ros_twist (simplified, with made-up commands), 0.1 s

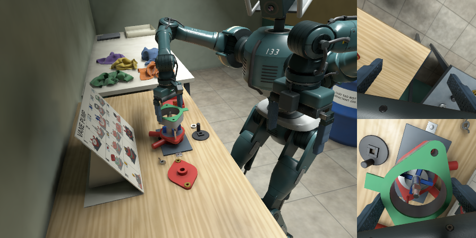R 448 -141 132, 0 -1 -100, 96 27 0, 105. L 406 389 289, 0 0 -100, 0 100 0, 110. Base. Camera 850 689 624, -41 -77 -49, -86 50 -8

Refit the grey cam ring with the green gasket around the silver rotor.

right_twist: {linear: {x: -0.005, y: 0.003, z: -0.006}, angular: {x: 0.00, y: 0.00, z: 0.00}}
right_gripper: {position: 0.095}
left_twist: {linear: {x: 0.000, y: 0.000, z: 0.000}, angular: {x: 0.00, y: 0.00, z: 0.00}}
left_gripper: {position: 0.110}
cmd_vel: {linear: {x: 0.000, y: 0.000}, angular: {z: 0.00}}
